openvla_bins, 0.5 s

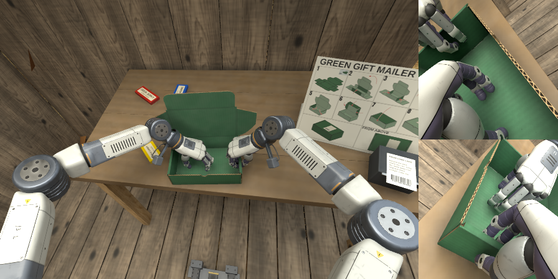R 105 88 787, 7 58 81, -99 -3 11, 4, tips 16 34 124, 23 52 122, 1 53 122, -10 44 56, -22 42 50. L -43 100 830, 10 60 79, -99 -4 15, 50, tips 17 -15 124, 25 -82 125, 6 -78 125, -10 -41 65, -22 -39 59. Base. Camera 1533, -10 -60 -80

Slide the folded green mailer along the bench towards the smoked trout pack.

116 115 139 128 128 128 0 128 128 128 128 128 128 128 128 128 128 128 128 128 128 128 115 116 140 128 128 128 136 128 128 128 128 128 128 128 128 128 128 128 128 128 128 128 128 128 128
